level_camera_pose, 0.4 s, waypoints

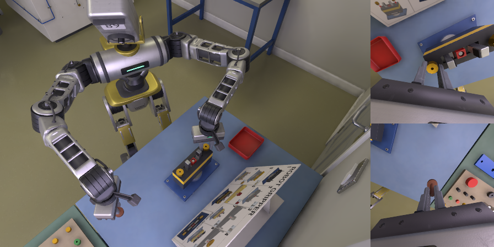R -213 771 229, 0 100 0, -1 0 -100, 11. L 83 829 483, 0 100 0, -99 0 -15, 27. Base. Camera 965, 0 81 58, 100 0 0
R447693307500600500499500400011 L521707371500600500401500485027 B500500500

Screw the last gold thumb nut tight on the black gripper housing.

R447693307500600499499499400006 L521707371500600500432500573014
